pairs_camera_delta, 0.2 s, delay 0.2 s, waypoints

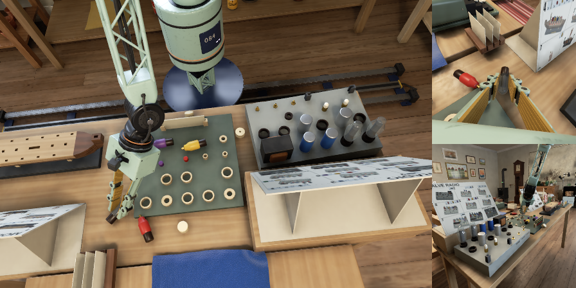R -297 193 887, -34 82 46, -78 -52 34, 27. Base. Camera 880, -8 -47 -88

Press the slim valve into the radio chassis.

position x=+0 y=-1 z=-2 rotation rx=-0.5 ry=+0.0 rz=+0.1 grip=-27 | base forward=+0 left=+0 turn_left=+0.0
